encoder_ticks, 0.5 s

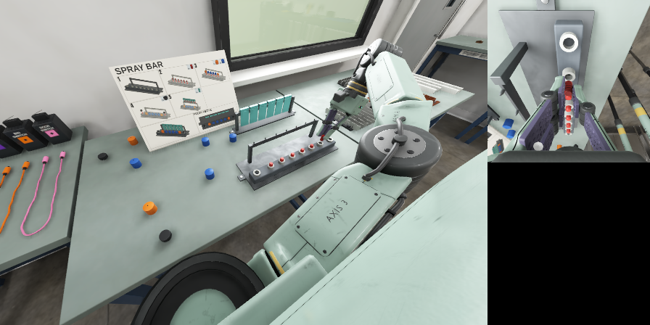R joints 90 108 -98 43 -55 113 -131, 483 -531 87, 1 38 -93, -100 2 0, 10. Torso joints 586. Base. Camera 224 -39 454, 58 -34 -74, -50 -87 0
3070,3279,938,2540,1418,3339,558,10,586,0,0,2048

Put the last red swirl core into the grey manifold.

3116,3298,947,2644,1405,3275,596,0,586,0,0,2048
